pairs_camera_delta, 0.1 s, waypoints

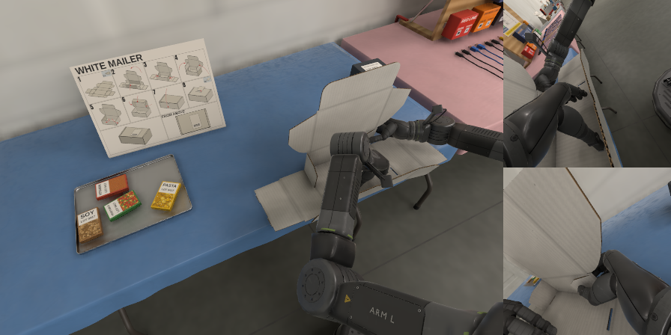R 349 -95 875, -86 51 -4, -45 -72 53, 4, tips 17 31 124, 28 50 124, 6 49 125, -12 50 120, -28 87 110. L 329 44 790, 6 63 78, -87 41 -27, 96, tips 15 11 123, 21 -103 125, 4 -104 126, -13 -105 122, -27 -102 104. Base. Camera 1454, -6 -63 -77

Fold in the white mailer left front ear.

R: position x=-1 y=+1 z=+1 rotation rx=+0.0 ry=+0.4 rz=+0.5 grip=-4 thumb thumb_x=-2 thumb_y=+30 thumb_z=-12 index index_x=-8 index_y=-12 index_z=-6 middle middle_x=+0 middle_y=-11 middle_z=-7 ring ring_x=+0 ring_y=+0 ring_z=+0 little little_x=+0 little_y=+2 little_z=+0 | L: position x=-1 y=-7 z=-1 rotation rx=-0.1 ry=-0.2 rz=-0.2 thumb thumb_x=+0 thumb_y=+0 thumb_z=+1 index index_x=+0 index_y=-2 index_z=+0 middle middle_x=+0 middle_y=+1 middle_z=-1 ring ring_x=+0 ring_y=+1 ring_z=+0 little little_x=+0 little_y=-1 little_z=+0 | base forward=+0 left=+0 turn_left=+0.0
